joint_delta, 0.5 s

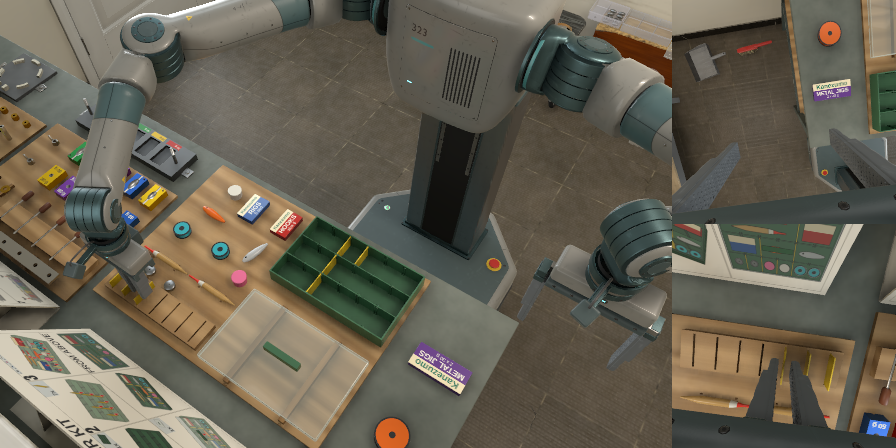R joints 92 32 -104 64 -83 79 -149, 755 -293 53, 0 0 -100, 1 -100 0, 17. L joints 105 70 -83 113 -77 107 -134, 494 422 259, 0 0 -100, 0 -100 0, 128. Torso joints 652. Base. Camera 975 352 1053, -46 -34 -82, -57 82 -1

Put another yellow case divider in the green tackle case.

R490498499496496491499500 B500500500
